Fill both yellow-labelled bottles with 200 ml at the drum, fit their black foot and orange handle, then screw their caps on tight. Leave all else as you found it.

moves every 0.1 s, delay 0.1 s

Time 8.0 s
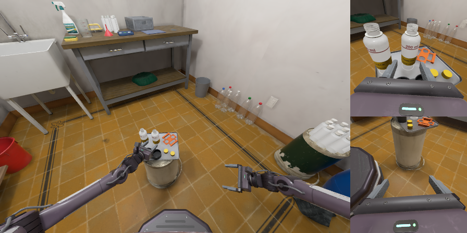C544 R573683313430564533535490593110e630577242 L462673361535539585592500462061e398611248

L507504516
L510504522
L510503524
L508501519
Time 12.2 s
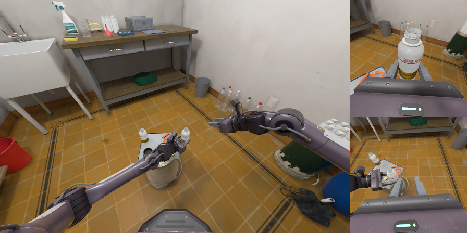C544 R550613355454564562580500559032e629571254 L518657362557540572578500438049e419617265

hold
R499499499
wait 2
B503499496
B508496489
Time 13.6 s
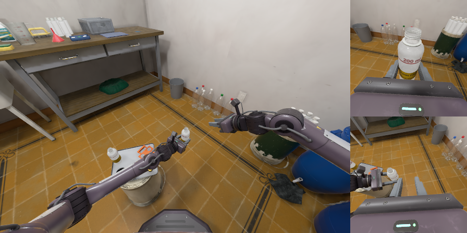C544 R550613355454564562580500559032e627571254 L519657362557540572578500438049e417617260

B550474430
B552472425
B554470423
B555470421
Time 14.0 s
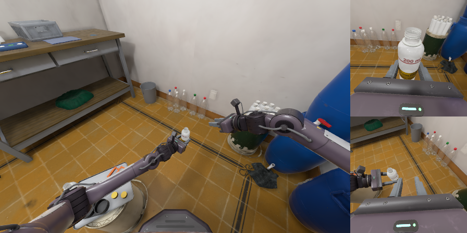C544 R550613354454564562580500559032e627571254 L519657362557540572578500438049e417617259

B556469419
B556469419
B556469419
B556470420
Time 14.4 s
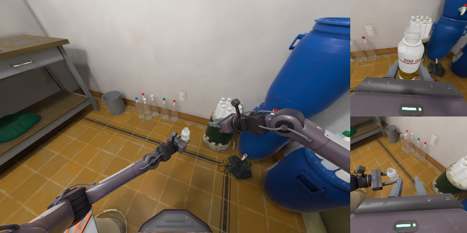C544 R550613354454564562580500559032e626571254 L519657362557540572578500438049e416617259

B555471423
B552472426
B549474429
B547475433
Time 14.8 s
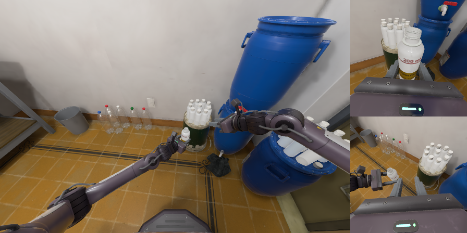C544 R550613354454564561580500559032e627571253 L519657361557540572578500438049e417617259

B544477438
B540480444
B535482450
B530485457
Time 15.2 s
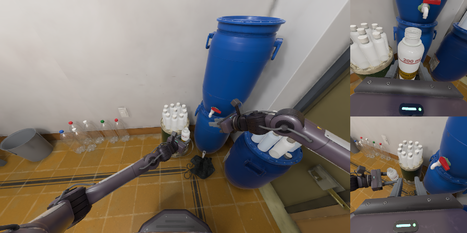C544 R550613354454564561580500559032e627571253 L518657361557540572578500438049e417617261

B525488464
B521490471
B515493479
B509496487
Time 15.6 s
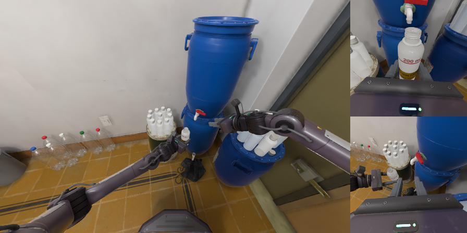C544 R550613354454564562580500560032e628571253 L518657361557540572578500438049e418617263

hold
hold
hold
hold
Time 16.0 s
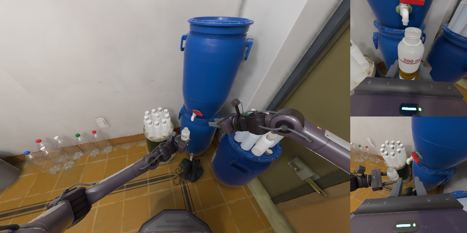C544 R550613354454564562580500559032e629571253 L518657362557539572578500438049e419617265

L500500500
hold
R499499499
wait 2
R498502507 L503504508
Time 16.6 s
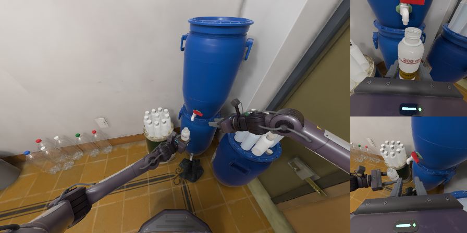C544 R550613354454564562580500559032e629571253 L518657362557540572578500438049e419618265

R497505517 L506509518
R496510528500499500500 L511513528500499500500
R494512535 L515514535
R492514539 L519510535500499499500
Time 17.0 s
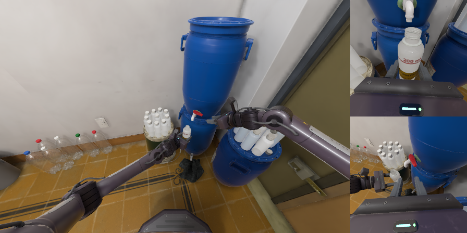C544 R548617364454564561580500560032e626576259 L522662371556540572579500438049e426617269

R491516538500499499500 L519505531
R489517531 L515501522
R488516524 L509499513
R490511515 L504498505
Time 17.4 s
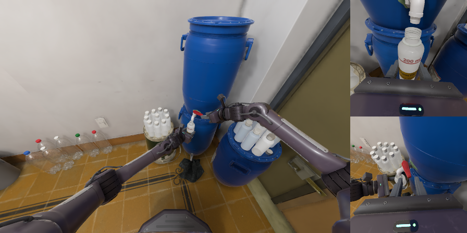C544 R544624379453565560579500561032e616583272 L530664383556539573579499439049e441614278

R494507508
R497503503
hold
hold
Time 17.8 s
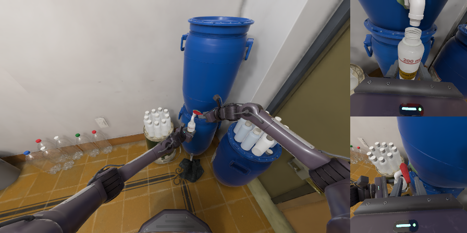C544 R542628383453565560579500561032e612585276 L530664384556539573579500439049e443613279

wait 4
R500498499
hold
hold
hold
R497499499 L499497498
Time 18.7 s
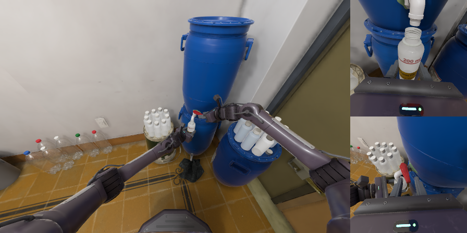C544 R542627383453565561579500561032e612585276 L530664384556539573579500439049e443613279

R495499498 L498495497
R494499497 L498493498
R494499496500502500500 L499492499
R493499493500507500500 L499493500
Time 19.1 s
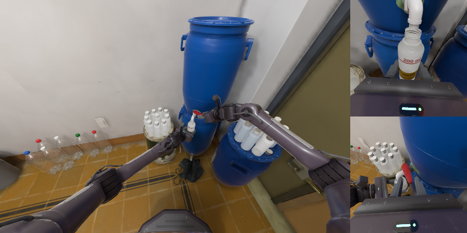C544 R540627382454565561579500561032e612586276 L530662384556539573579500439049e441614279

R491499491501512500500 L500493500501500500500
R489499490501514500500
R487499490500513500500
R485499492500513501500
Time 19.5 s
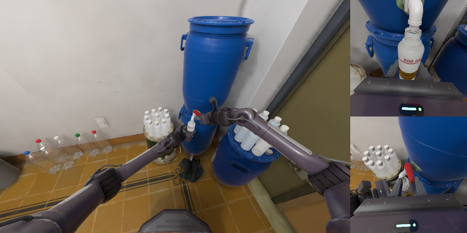C544 R537627379466564569589499545032e612588274 L530662383556540573579500439049e440613279

R484499494500513501500
R482499496500513500500
R482499497500512500500
R487499498500507501500
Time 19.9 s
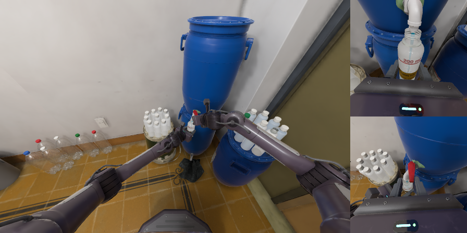C544 R532627377481564574597499525032e607591276 L530662383556540573579500439049e440613279

hold
L500494499
hold
hold
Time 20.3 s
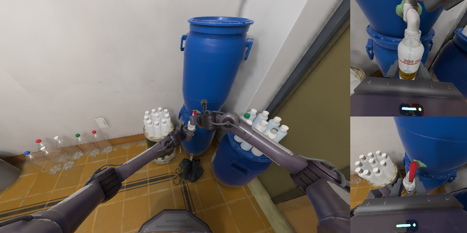C544 R530627377484564575598500521032e605593278 L530660384556539573579500439049e440613280

hold
hold
hold
hold
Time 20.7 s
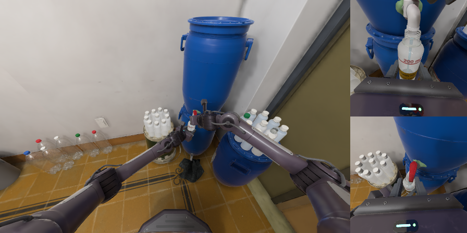C544 R530627377484564575598500521032e605593278 L530661384556539573579500439049e440613279

hold
hold
R497499500
R500499501
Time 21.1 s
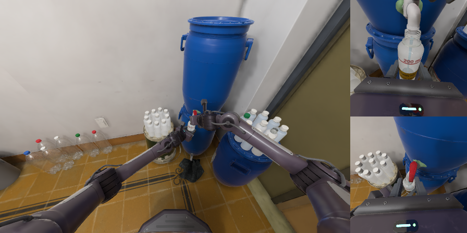C544 R530627377484564575598500521032e605593278 L530661384556539573579500439049e440613279

R503499502500498500500
R506499504
R507499503
R504499502
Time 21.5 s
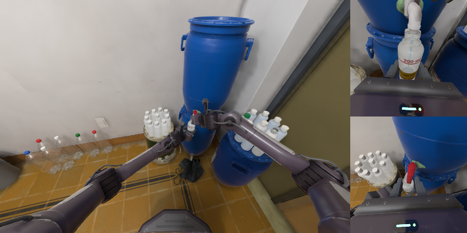C544 R532627378483564575597500523032e606592278 L530661384556539573579500439049e441613279

R502499502
hold
hold
hold
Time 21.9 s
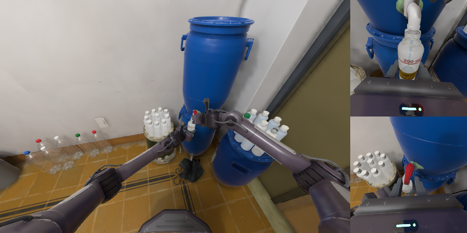C544 R533627379482564575597500523032e606592278 L530661384556539573579500439049e441613279

hold
hold
hold
hold
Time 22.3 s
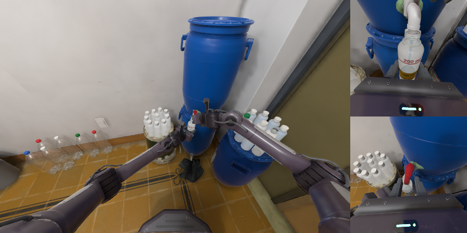C544 R533627379482564575597500523032e606592278 L530661384556539573579500439049e441613279

hold
hold
hold
hold
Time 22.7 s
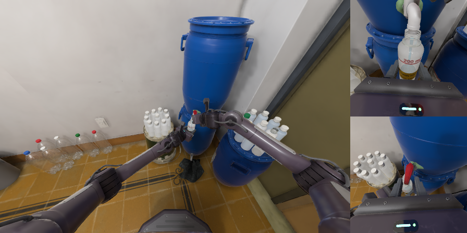C544 R533627379482564575597500523032e606592278 L530661384556539573579500439049e441613279

hold
hold
hold
hold
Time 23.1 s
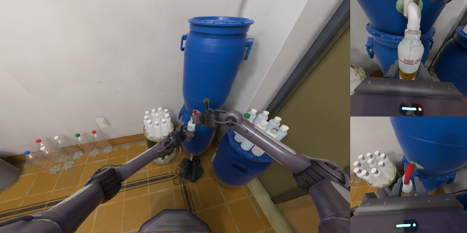C544 R533627379482564575597500523032e606592278 L530661384556539573579500439049e441613279

hold
hold
hold
hold
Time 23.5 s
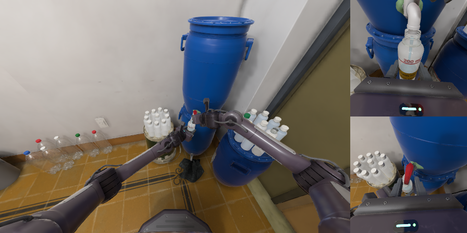C544 R533627379482564575597500523032e606592278 L530661384556539573579500439049e441613279

hold
hold
hold
hold
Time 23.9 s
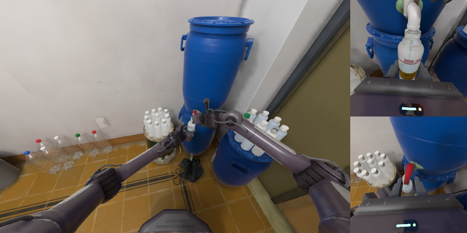C544 R533627379482564575597500523032e606592278 L530661384556539573579500439049e441613279

hold
hold
hold
hold
